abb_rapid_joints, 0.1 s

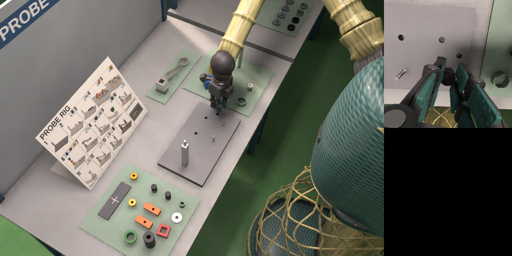R joints 123 39 40 128 95 53 -79, 563 -162 118, -1 0 -100, -42 -91 0, 18. Torso joints 748. Base. Camera 401 727 1281, 16 -53 -83, -95 -31 1
MoveAbsJ [122.7,38.9,39.9,128.0,95.5,53.4,-79.2], vmax, fine, tool0;
g_MoveTo 18.4;
Set_torso [747.9];
Set_base [0.0,0.0,0.0];

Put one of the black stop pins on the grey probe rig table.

MoveAbsJ [120.4,40.1,37.2,127.6,91.2,51.3,-78.0], vmax, fine, tool0;
g_MoveTo 8.4;
Set_base [-0.1,0.0,0.0];
